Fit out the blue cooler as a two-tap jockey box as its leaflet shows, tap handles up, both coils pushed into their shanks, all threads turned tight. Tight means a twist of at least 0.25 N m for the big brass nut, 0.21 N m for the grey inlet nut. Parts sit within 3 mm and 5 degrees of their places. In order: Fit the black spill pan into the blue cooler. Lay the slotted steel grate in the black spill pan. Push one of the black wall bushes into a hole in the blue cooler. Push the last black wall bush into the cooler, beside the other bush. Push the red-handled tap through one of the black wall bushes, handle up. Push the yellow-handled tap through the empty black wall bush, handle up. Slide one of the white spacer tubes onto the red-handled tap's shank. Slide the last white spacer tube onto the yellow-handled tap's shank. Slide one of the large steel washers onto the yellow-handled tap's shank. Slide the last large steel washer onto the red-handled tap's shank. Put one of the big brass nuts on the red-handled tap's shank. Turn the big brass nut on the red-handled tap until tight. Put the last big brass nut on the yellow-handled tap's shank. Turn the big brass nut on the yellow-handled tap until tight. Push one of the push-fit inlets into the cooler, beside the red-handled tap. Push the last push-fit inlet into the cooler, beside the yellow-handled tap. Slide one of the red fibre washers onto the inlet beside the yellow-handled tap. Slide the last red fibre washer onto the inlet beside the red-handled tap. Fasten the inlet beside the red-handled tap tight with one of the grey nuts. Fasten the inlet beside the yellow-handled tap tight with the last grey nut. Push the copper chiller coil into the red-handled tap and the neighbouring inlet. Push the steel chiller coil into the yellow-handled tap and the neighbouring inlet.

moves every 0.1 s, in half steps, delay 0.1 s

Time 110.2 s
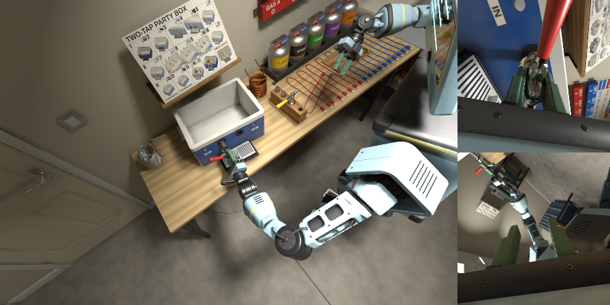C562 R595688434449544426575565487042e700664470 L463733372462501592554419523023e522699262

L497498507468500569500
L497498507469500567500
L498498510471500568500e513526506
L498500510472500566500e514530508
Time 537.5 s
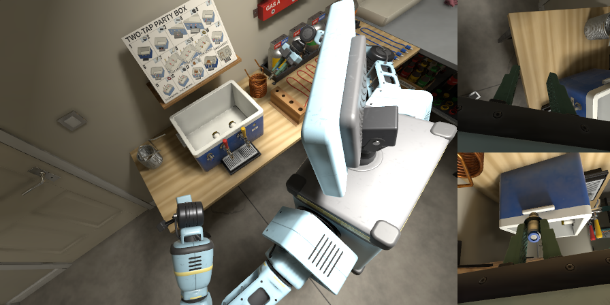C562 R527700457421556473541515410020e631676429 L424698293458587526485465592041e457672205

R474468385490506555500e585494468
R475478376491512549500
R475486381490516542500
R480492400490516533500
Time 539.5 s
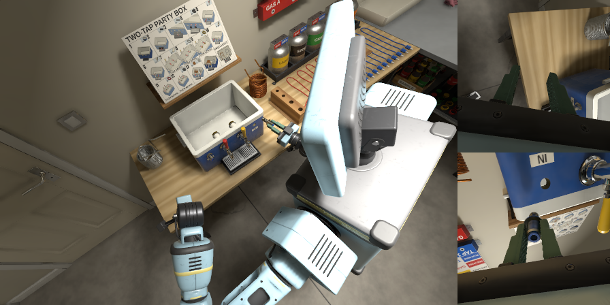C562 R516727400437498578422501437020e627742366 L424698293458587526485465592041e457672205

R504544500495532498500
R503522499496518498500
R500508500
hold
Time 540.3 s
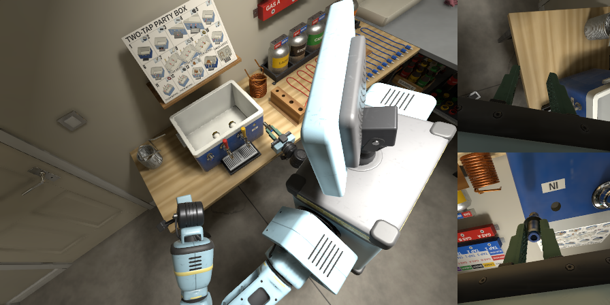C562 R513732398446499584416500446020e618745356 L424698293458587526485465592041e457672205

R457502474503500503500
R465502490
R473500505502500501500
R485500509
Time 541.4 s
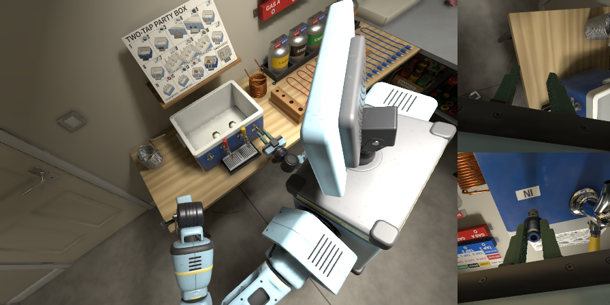C562 R505733396446497584416500446020e610746354 L424698293458587526485465592041e457672205

R497502507
R496500509
R494500508
R494500508
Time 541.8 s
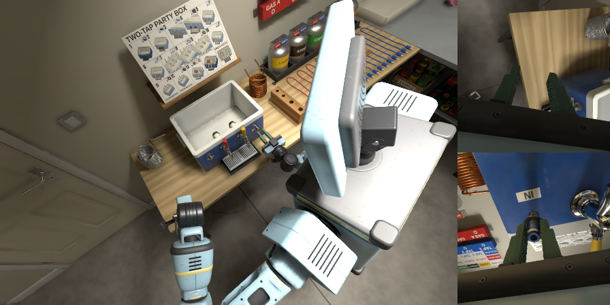C562 R504733397446497584416500446020e609746355 L424698293458587526485465592041e457672205

R494498508
R493498510
R494500508
R494500508
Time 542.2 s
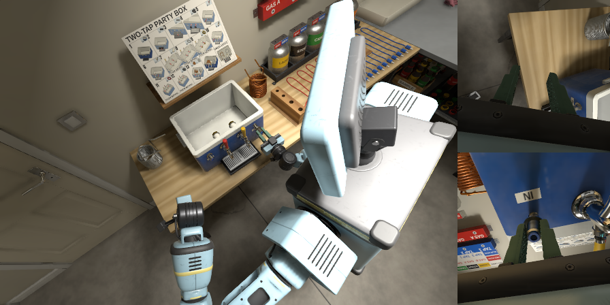C562 R502733399446497584416500446020e607746356 L424698293458587526485465592041e457672205

R494500508
R494500508
R494500508
R493500510
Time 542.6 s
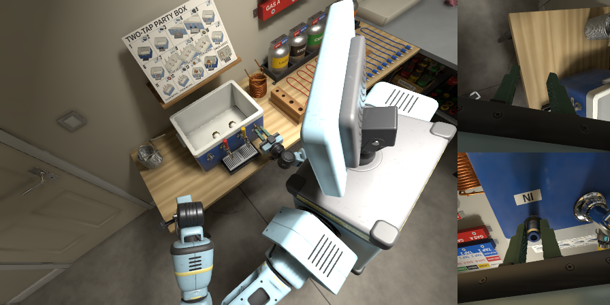C562 R501733401447497584415500447020e606746357 L424698293458587526485465592041e457672205

R493500510
R494500508
R494502508
R494502508e495498511
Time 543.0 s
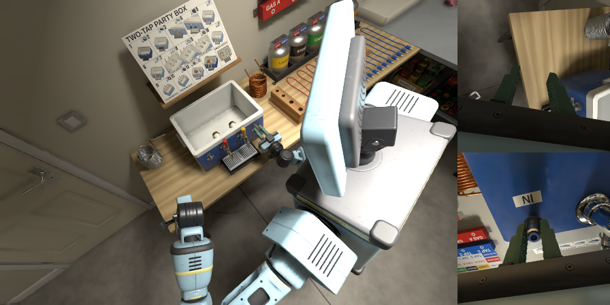C562 R500733403447497584416500447020e605746358 L424698293458587526485465592041e457672205

R494502508e494498513
R493502510
R493502510
R502500496
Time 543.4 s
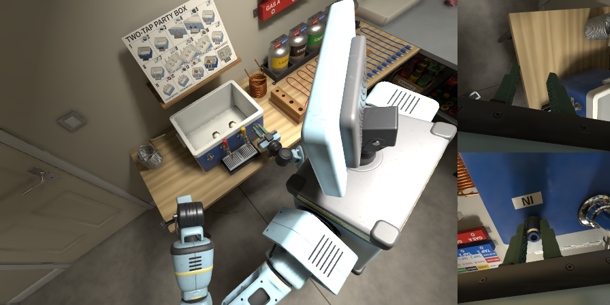C562 R499733405447497584415500447020e604746360 L424698293458587526485465592041e457672205

hold
hold
hold
hold
hold
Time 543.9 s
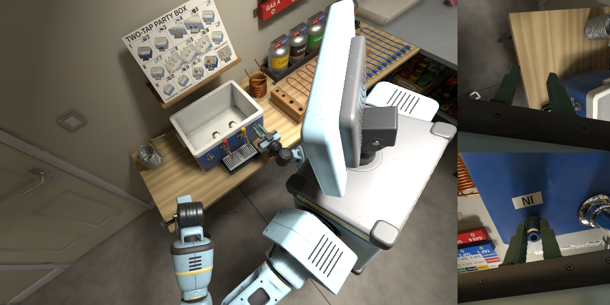C562 R499733404447497584416500447020e604746359 L424698293458587526485465592041e457672205

R500502500500500500518
hold
hold
hold
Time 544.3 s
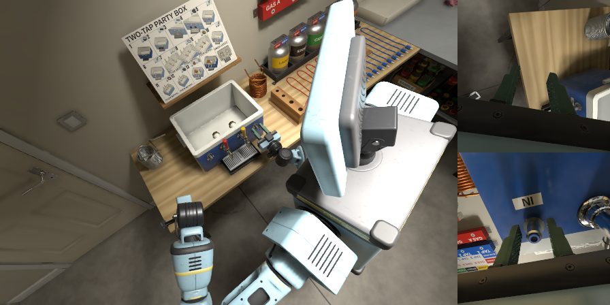C562 R499733404447497584416500447038e605746359 L424698293458587526485465592041e457672205

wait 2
R512500479
R525496459500498500500
R530472450510488502500
R525442454523476504500
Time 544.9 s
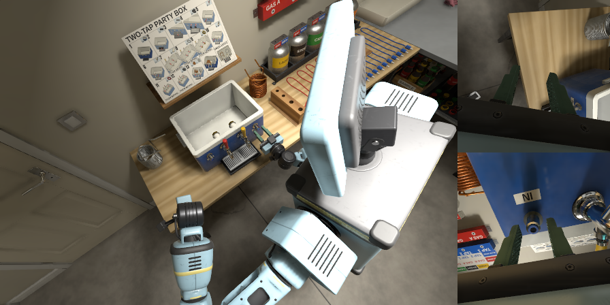C562 R504729396441492581419502441038e610746357 L424698293458587526485465592041e457672205

R514420474531466503500
R502406490538460504500
R495400498540456503500
R496400500540456503500e536452622
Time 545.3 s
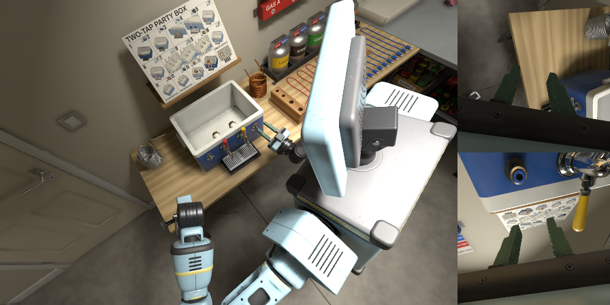C562 R505711393423474559437516424038e621741374 L424698293458587526485465592041e457672205

R503404512540456499500e541432635
R512416527539456491500e552412636
R522436552539460483500e568390626
R529452571538464475500e576366612
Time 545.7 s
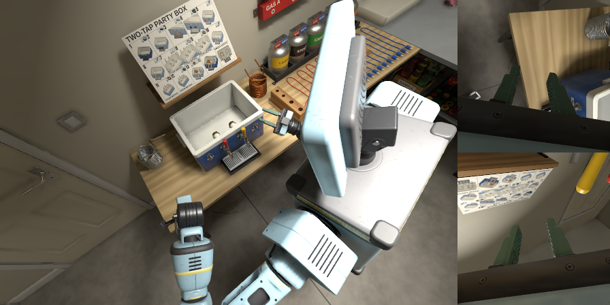C562 R508692401407469518468547417038e632723402 L424698293458587526485465592041e457672205

R538470590535472467500e581354588
R544490606534480460500
R549506615533484458500
R550516617531488457500e544438505
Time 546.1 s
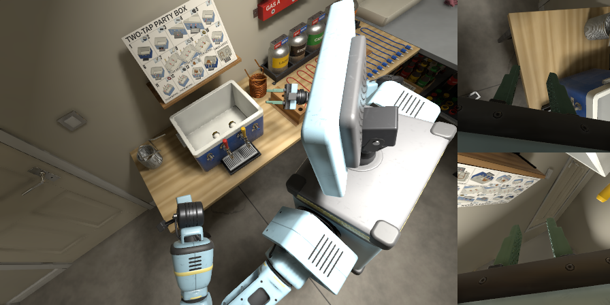C562 R516690420400492500495569428038e647696414 L424698293458587526485465592041e457672205

R548528616531496452500e528424515
R546530611533502451500e517404525
R536536594531510457500e510410522
R529540571526516461500e504432515
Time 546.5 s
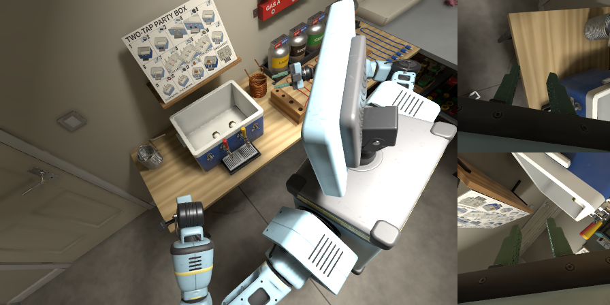C562 R525697443404526503521581445038e652680418 L424698293458587526485465592041e457673205

R523536555524520467500
R517536539521520474500
R510532527518518480500
R508530521516518483500
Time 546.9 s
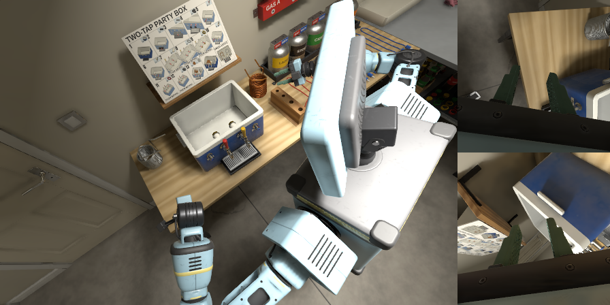C562 R529704452412543521531584454038e651675419 L424698293458587526485465592041e457672205

R507530519516520483500e490540498
R507540519521526479500e481570494
R510550522526534477500e469588490
R512552523531540475500
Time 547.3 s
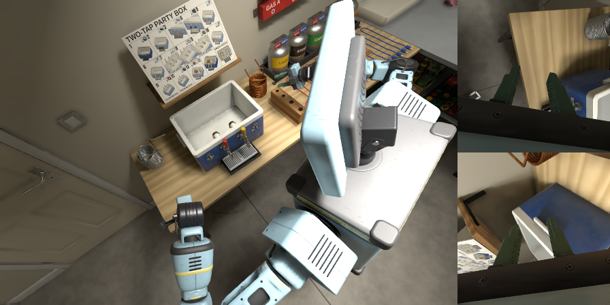C562 R531713456425550543535585461038e648688418 L424698293458587526485465592041e457672205

R512556521533542471500
R510544518527536475500
R506536511520528481500
R504522506514518489500
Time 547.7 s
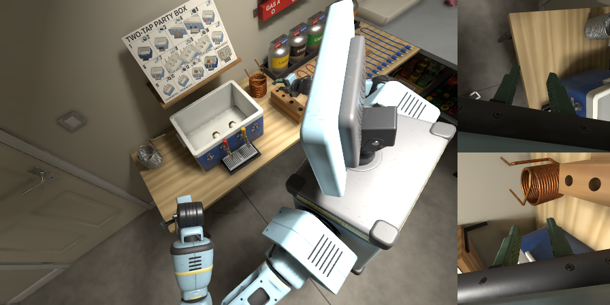C562 R533723460451550571541585468038e637704416 L424698293458587526485465592041e457672205

hold
hold
hold
hold
B500498498
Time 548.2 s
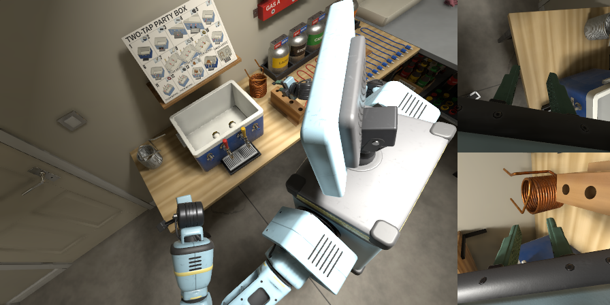C562 R534724461453549573541586469038e636706415 L424698293458587526485465592041e457672205

B501493493
B502486487
B502480481
B503475476
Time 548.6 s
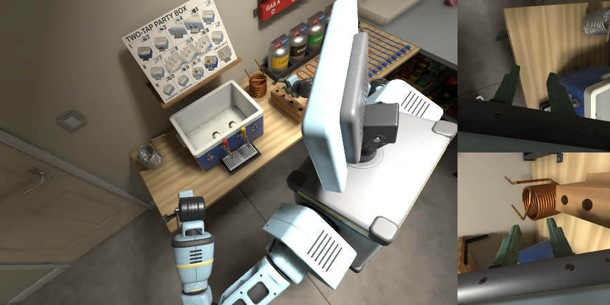C562 R542723466455549575540586468038e643706417 L427698302459587528488465593041e457672213

B503471472
B503467469
B503465467
B504465467
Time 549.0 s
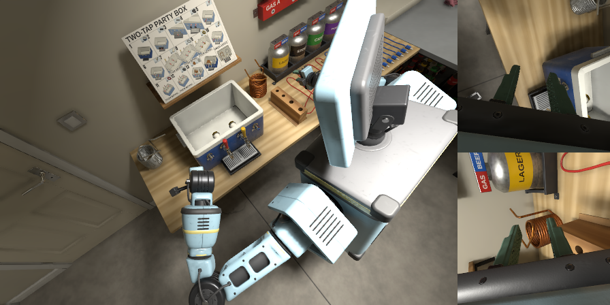C562 R570724480463549579537586464038e662706421 L438698330462587532498465594041e458673235

B504466468
B503468469
B502472472
B502476477
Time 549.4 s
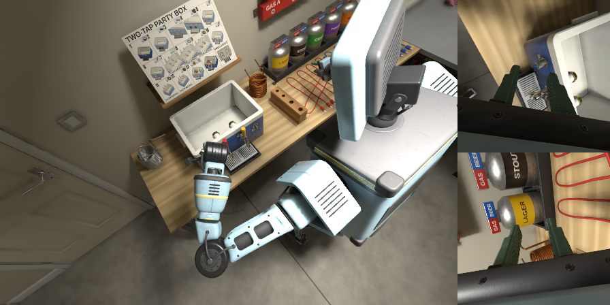C562 R594724490470549582533586461038e681706423 L449698352465587535506465593041e460673257

B502481482
B502487487
B501493493
hold
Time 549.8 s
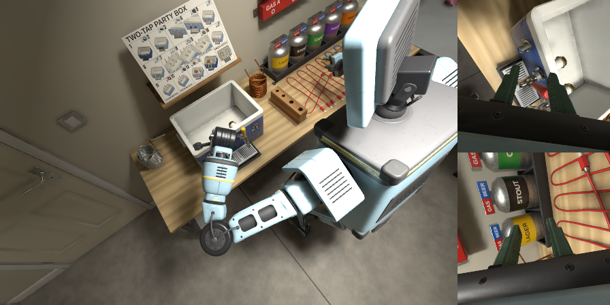C562 R603724493473549583532586459038e690706423 L454698360466587536510465593041e462673266

hold
hold
hold
hold
